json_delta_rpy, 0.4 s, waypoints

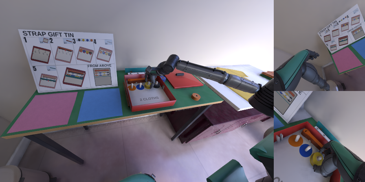R 583 -310 26, 0 0 -100, 100 6 0, 27, tips 15 17 124, 15 75 125, 7 45 63, -10 43 56, -22 42 51. L 461 330 349, 0 0 -100, -100 0 0, 96, tips 15 12 123, 21 -106 124, 4 -106 125, -13 -107 122, -28 -104 102. Base. Head -22 30. Camera 190 -34 396, 65 -33 -69, -37 -93 9

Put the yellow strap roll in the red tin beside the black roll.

{"right": {"position": {"x": 0.0, "y": 0.0, "z": -2.0}, "rotation": {"roll": 0.1, "pitch": 0.1, "yaw": 0.8}, "thumb": {"thumb_x": 0.0, "thumb_y": -1.1, "thumb_z": 0.0}, "index": {"index_x": 0.0, "index_y": 1.0, "index_z": 0.0}, "middle": {"middle_x": 0.0, "middle_y": 0.0, "middle_z": -0.1}, "ring": {"ring_x": -0.1, "ring_y": 0.2, "ring_z": -0.4}, "little": {"little_x": 0.6, "little_y": -0.8, "little_z": 0.8}}, "left": {"position": {"x": 0.3, "y": 0.5, "z": 0.2}, "rotation": {"roll": 0.1, "pitch": 0.2, "yaw": 0.0}}, "base": {"forward": 0.1, "left": 0.6, "turn_left": 0.0}}
